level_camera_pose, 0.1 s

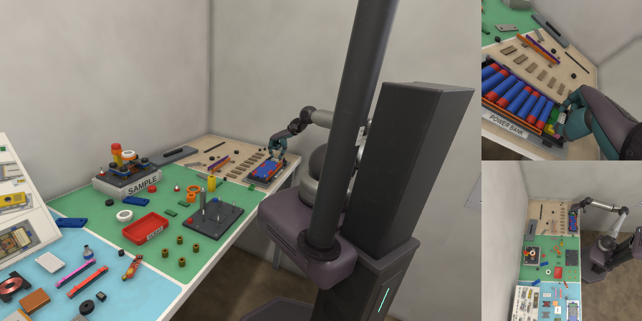R 193 432 1057, 0 100 0, -88 0 48, 11, tips 15 28 124, 15 65 125, 6 43 74, -10 40 66, -21 39 60. Base. Camera 487, 3 41 91, 100 -6 0
R548608514500600500412500548011t500500500i500500500m500500500r500500500l500500500 B500500500

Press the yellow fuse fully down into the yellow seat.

Rl499500499
